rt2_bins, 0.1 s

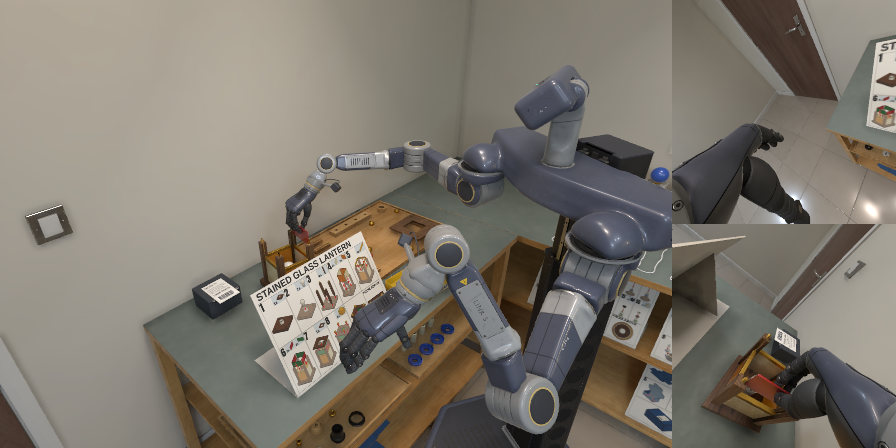R 549 -518 222, 6 -4 -100, 95 31 5, 0, tips 15 41 124, 24 53 126, 6 55 125, -11 42 56, -22 41 51. L 535 209 362, 0 0 -100, -100 0 0, 96, tips 15 12 123, 21 -106 124, 4 -106 125, -13 -107 122, -28 -104 102. Base. Camera 733 759 963, -20 -84 -49, -96 26 -4

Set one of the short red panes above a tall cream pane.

0 128 128 120 128 128 128 255 128 128 128 128 128 128 128 128 128 128 128 128 128 128 128 128 128 128 128 128 128 0 128 128 128 128 128 128 128 128 128 128 128 128 128 128 128 128 128 128
